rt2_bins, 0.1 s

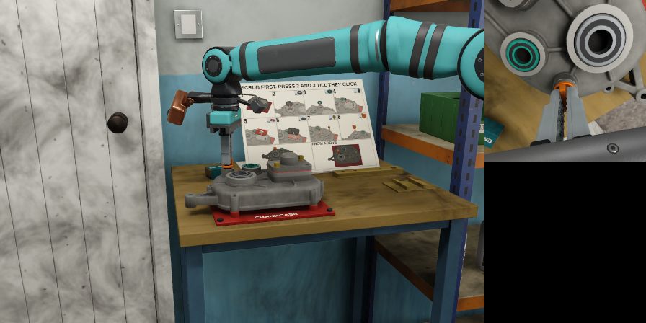R 794 278 107, 0 1 -100, -65 76 0, 6. Camera -39 819 360, 79 -56 -25, -58 -81 -2

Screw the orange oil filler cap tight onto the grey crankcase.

0 128 128 128 128 128 86 254
